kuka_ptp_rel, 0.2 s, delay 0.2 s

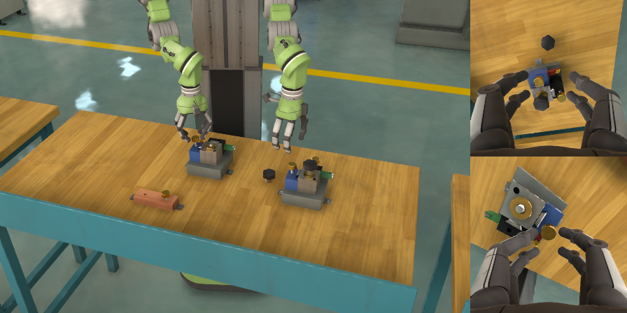R joints -25 -44 75 72 134 128 -132, 359 -71 114, 0 0 -100, 36 -93 0, 31, tips 18 -24 147, 18 24 147, -18 24 146, -18 -24 147. L joints 5 -25 84 47 50 -134 16, 476 232 173, 0 0 -100, -88 48 0, 64, tips 19 40 147, 18 -40 147, -18 -40 147, -18 40 147. Torso joints 847. Base. Camera 1732 171 991, -82 -7 -57, -7 100 -2

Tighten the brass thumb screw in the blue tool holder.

R: PTP_REL {A1 0.10, A2 0.27, A3 -0.20, A4 -0.06, A5 -0.03, A6 0.09, A7 0.79}
R: GRIP(5.2)
R: SET_thumb({thumb_x 0.0, thumb_y 3.6, thumb_z -2.9})
R: SET_index({index_x 0.0, index_y -7.4, index_z -3.9})
R: SET_middle({middle_x 0.0, middle_y -7.9, middle_z -4.2})
R: SET_ring({ring_x 0.0, ring_y 7.7, ring_z -3.9})
L: PTP_REL {A1 -0.01, A2 0.11, A3 -0.06, A4 -0.07, A5 -0.02, A6 0.02, A7 0.00}
L: GRIP(64.1)
